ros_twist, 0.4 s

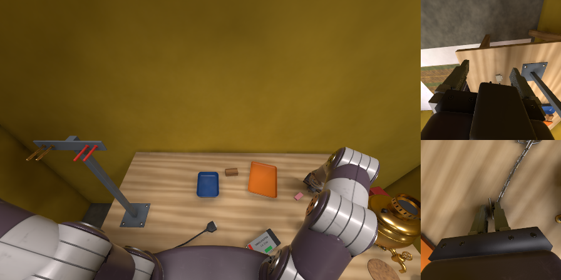R 455 -530 802, 27 -33 -91, -77 -64 0, 19. L 127 497 947, 0 0 -100, 96 -28 0, 94. Base. Camera 23 0 1567, 72 0 -70, 1 -100 0

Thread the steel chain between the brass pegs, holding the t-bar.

right_twist: {linear: {x: 0.000, y: -0.001, z: 0.027}, angular: {x: 0.00, y: 0.00, z: 0.00}}
right_gripper: {position: 0.019}
left_twist: {linear: {x: 0.000, y: 0.000, z: 0.000}, angular: {x: 0.00, y: 0.00, z: 0.00}}
left_gripper: {position: 0.094}
cmd_vel: {linear: {x: 0.000, y: 0.000}, angular: {z: 0.000}}
